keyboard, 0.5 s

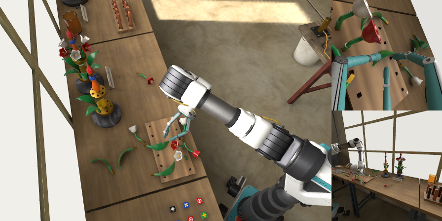R 21 1204 531, -54 64 -55, -82 -24 52, 30, tips 0 -21 199, 18 11 199, -19 11 199. Base. Camera 1289, 1 87 49, 100 -1 0

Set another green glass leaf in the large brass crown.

> f1 s1 q1 x1
